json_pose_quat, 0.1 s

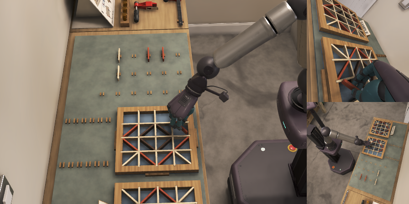R 556 130 61, 10 -5 -99, 72 70 4, 1, tips 15 39 124, 23 55 125, 6 55 125, -10 42 56, -22 42 51. Base. Camera 658 1020 1254, -1 -64 -77, -100 3 -2
{"arm": {"position": [0.556, 0.130, 0.061], "rotation": [0.058, 0.389, 0.920, -0.003], "gripper": 0.001, "thumb": [0.015, 0.039, 0.124], "index": [0.023, 0.055, 0.125], "middle": [0.006, 0.055, 0.125], "ring": [-0.010, 0.042, 0.056], "little": [-0.022, 0.042, 0.051]}, "base": [0.000, 0.000, 0.000]}

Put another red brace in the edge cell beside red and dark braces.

{"arm": {"position": [0.556, 0.129, 0.056], "rotation": [0.066, 0.373, 0.925, 0.008], "gripper": 0.000, "thumb": [0.016, 0.054, 0.118], "index": [0.022, 0.047, 0.122], "middle": [0.006, 0.047, 0.121]}}
